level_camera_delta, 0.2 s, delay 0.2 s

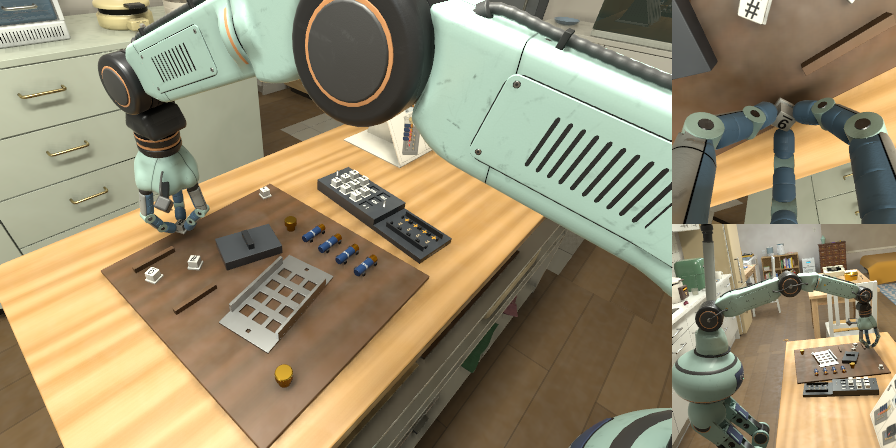R -252 420 512, -6 99 9, -97 -8 24, 15, tips 0 -15 146, 15 8 146, -13 8 146. Base. Camera 467, 3 63 78, 100 -4 0

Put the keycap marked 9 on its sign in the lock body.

R562462526500480500485t500505498i493497497m507497497 B500500500
